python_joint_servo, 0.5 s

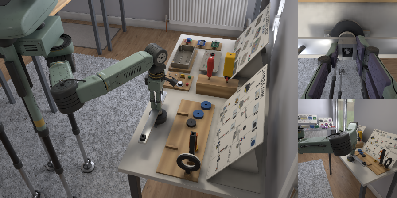R joints 69 102 -81 113 -75 94 55, 661 -83 96, -1 -1 -100, -17 -99 1, 30. Torso joints 590. Base. Camera 810 -1052 975, -14 74 -66, 99 14 -5
arm.servo_j([1.197, 1.784, -1.410, 1.966, -1.312, 1.643, 0.964])
arm.gripper.move(0.030)
torso.move(0.590)
base.move(0.000, 0.000, 0.000)

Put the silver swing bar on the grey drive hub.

arm.servo_j([1.195, 1.774, -1.433, 1.976, -1.333, 1.628, 0.970])
arm.gripper.move(0.018)
